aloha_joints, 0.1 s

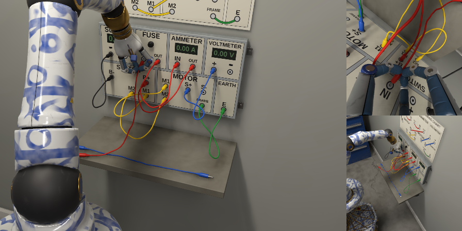R joints -27 32 -18 76 -5 52 -80, 669 98 1068, 41 -15 -90, -5 98 -19, 2, tips 0 -13 133, 1 2 133, -10 6 132. Torso joints 519. Base. Camera -290 -312 1456, 85 25 -47, 30 -95 5
[-0.470, 0.551, -0.322, 1.326, -0.095, 0.902, -1.394, 0.01, 0.000, -0.013, 0.133, 0.001, 0.002, 0.133, -0.010, 0.006, 0.132, 0.519, 0.000, 0.000, 0.000]

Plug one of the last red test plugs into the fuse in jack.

[-0.466, 0.563, -0.320, 1.311, -0.093, 0.905, -1.396, 0.00, 0.000, -0.010, 0.131, -0.003, -0.002, 0.129, -0.007, 0.004, 0.130, 0.519, 0.000, 0.000, 0.000]
